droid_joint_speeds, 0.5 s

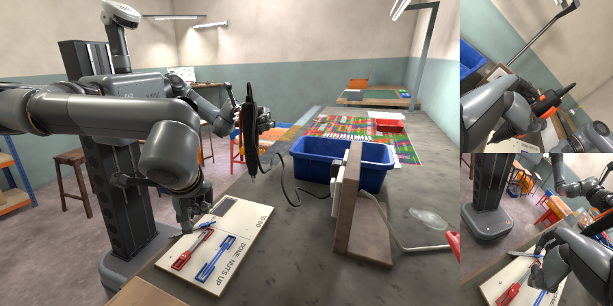R joints 73 77 -73 79 133 -86 -94, 556 -338 52, 2 -2 -100, -32 95 -2, 10, tips 18 27 108, 26 65 109, 6 44 75, -13 40 66. L joints 43 29 -49 105 -2 -27 140, 607 -134 224, 14 -99 -4, -99 -14 -3, 40, tips 16 -18 124, 26 -75 125, 6 -75 124, -14 -43 56. Torso joints 502. Base. Camera 816 -664 370, -42 83 -37, 90 43 -5

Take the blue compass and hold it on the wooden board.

[-0.07, 0.28, 0.00, 0.36, -0.01, 0.50, 0.62, 0.89, 0.000, 0.000, 0.000, 0.000, 0.000, 0.000, 0.000, 0.000, 0.000, 0.000, 0.000, 0.000, 0.00, 0.00, 0.00, 0.00, 0.00, 0.00, 0.00, 0.74, 0.002, 0.000, 0.000, 0.000, 0.000, 0.000, 0.000, 0.000, 0.000, 0.000, 0.000, 0.000, 0.000, 0.000, 0.000, 0.000]
